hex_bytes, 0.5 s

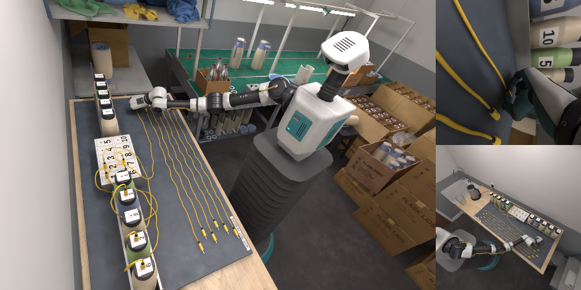R -320 853 1091, -31 77 56, -87 0 -48, 0, tips 17 37 105, 20 59 107, 7 45 63, -10 43 56, -22 42 51. Base. Camera 870, 15 68 71, 98 -21 0

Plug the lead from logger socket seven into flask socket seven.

6508454FE79E9A5B00FFF7F57B982C7ED83482580080F7F18008008007F78097F1800800800
